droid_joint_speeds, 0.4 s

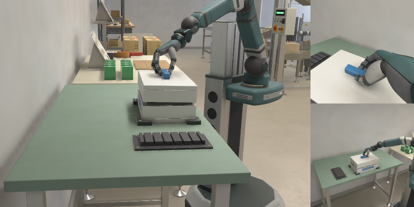R joints 95 20 92 20 43, 42 -658 162, 38 -32 -86, -61 -79 3, 18, tips 15 31 124, 21 64 125, 4 64 125. Torso joints 492. Base. Camera 965 -1650 393, -68 69 -26, 71 70 2

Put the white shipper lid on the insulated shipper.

[0.00, 0.03, 0.06, -0.09, 0.00, 0.97, 0.000, 0.000, 0.000, 0.000, 0.000, 0.000, 0.000, 0.000, 0.000, 0.000, 0.000, 0.000, 0.000]
